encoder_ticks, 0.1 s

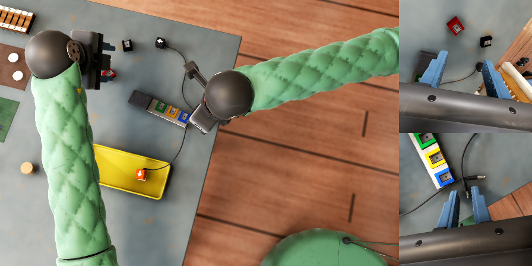R joints 41 25 -65 108 -146 92 -125, 678 25 871, 26 6 -96, 22 -98 -1, 20. L joints 41 24 -37 84 -122 86 73, 889 118 931, 11 -42 -90, 62 -68 39, 54. Torso joints 829. Camera 462 222 1762, 20 -17 -96, -66 -75 0
2510,2332,1303,3279,392,3094,624,20,2518,2316,1628,3001,663,3028,2881,54,829

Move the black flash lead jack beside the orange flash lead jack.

2509,2328,1298,3263,391,3085,614,20,2518,2317,1628,3002,664,3029,2881,54,829
